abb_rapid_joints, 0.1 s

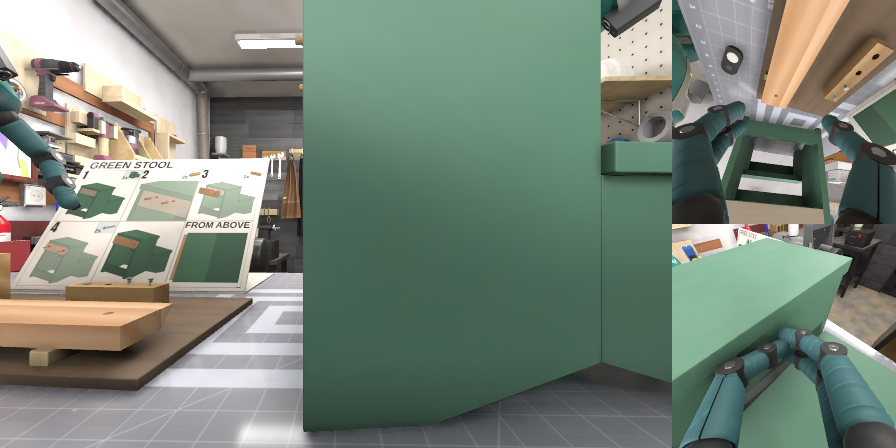R joints 94 48 -36 86 -74 65 -107, 554 22 1244, 22 86 -47, 97 -25 0, 0, tips 0 -2 142, 12 2 146, -12 1 145. L joints -10 82 61 116 -60 101 66, 299 405 1113, 25 -43 -87, 80 59 -6, 84, tips 0 51 145, 12 -50 147, -12 -50 147. Torso joints 460. Base. Head 25 0. Camera 189 37 1079, 91 42 0, 42 -91 0
T_ROB_R: MoveAbsJ [94.3,48.5,-36.2,86.4,-74.4,64.6,-106.7], vmax, fine, tool0;
T_ROB_R: g_MoveTo 0.0;
T_ROB_R: Set_thumb [0.0,-1.8,141.6];
T_ROB_R: Set_index [11.5,2.4,146.2];
T_ROB_R: Set_middle [-11.5,0.9,145.5];
T_ROB_L: MoveAbsJ [-10.1,81.5,60.9,116.2,-60.4,101.4,66.5], vmax, fine, tool0;
T_ROB_L: g_MoveTo 84.3;
T_ROB_L: Set_thumb [0.0,51.5,145.3];
T_ROB_L: Set_index [11.5,-49.9,146.7];
T_ROB_L: Set_middle [-11.5,-49.9,146.6];
Set_torso [460.0];
Set_base [0.0,0.0,0.0];
Set_head [25.1,0.0];

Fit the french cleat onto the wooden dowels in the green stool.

T_ROB_R: MoveAbsJ [94.7,48.1,-36.6,86.7,-74.6,64.5,-106.1], vmax, fine, tool0;
T_ROB_R: Set_thumb [0.0,-4.9,143.3];
T_ROB_R: Set_index [11.5,-1.5,144.6];
T_ROB_R: Set_middle [-11.5,-0.1,144.8];
T_ROB_L: MoveAbsJ [-10.7,84.6,60.6,116.9,-63.6,104.8,63.2], vmax, fine, tool0;
T_ROB_L: g_MoveTo 84.5;
T_ROB_L: Set_thumb [0.0,51.6,145.2];
Set_base [-0.1,0.0,0.0];
Set_head [25.0,0.1];
